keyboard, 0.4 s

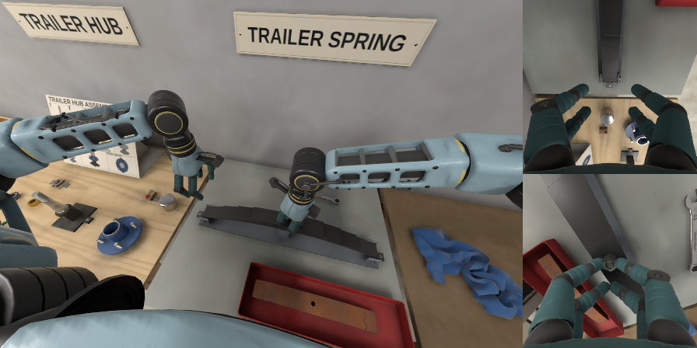R 91 472 225, 0 100 0, 67 0 74, 13, tips 19 -14 131, 19 15 131, -19 7 128, -19 -8 128. L -175 397 299, 0 100 0, -23 0 -97, 56, tips 19 36 131, 19 -36 131, -19 -36 131, -19 36 131. Base. Camera 607, 0 76 65, 100 0 0

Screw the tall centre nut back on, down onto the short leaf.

R> a16 s3 e51 x13 thumb 0 1 -1 middle 0 0 1 ring 0 1 1
